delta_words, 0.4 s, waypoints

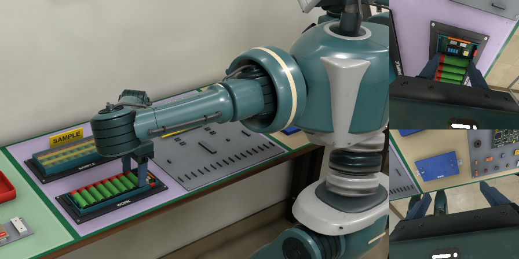R 439 713 1652, 1 100 0, 80 -1 60, 110. L -111 902 1261, 0 100 0, 60 0 -80, 63. Base. Camera 934, 2 52 86, 100 -5 0

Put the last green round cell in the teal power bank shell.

L up 5 open 15 B500500500
